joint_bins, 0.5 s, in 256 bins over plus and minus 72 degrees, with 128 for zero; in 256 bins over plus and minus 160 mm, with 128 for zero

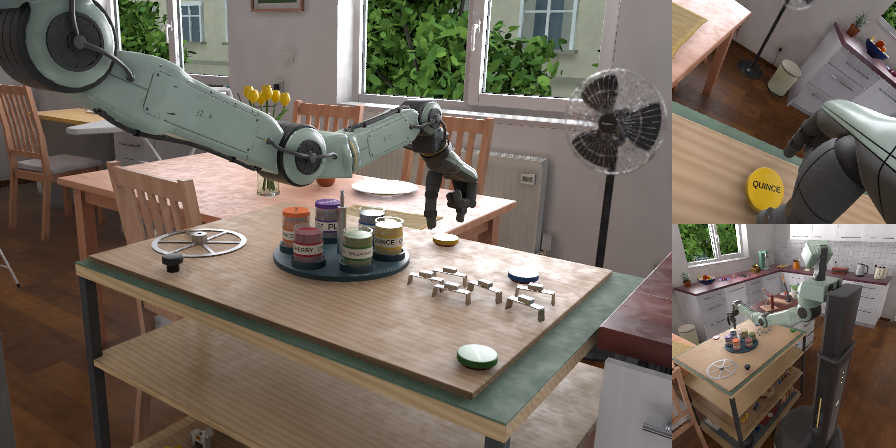R joints 3 59 43 -3 -66 6, 910 -37 71, -1 1 -100, 99 -15 -1, 48, tips 19 10 149, 19 102 150, 8 52 89, -13 48 79. Torso joints 591. Base. Camera -305 -811 457, 71 65 -27, 67 -74 1

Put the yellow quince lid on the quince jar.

128 128 127 128 129 128 106 128 128 128 128 128 128 128 128 128 128 128 128 128 128 128 128
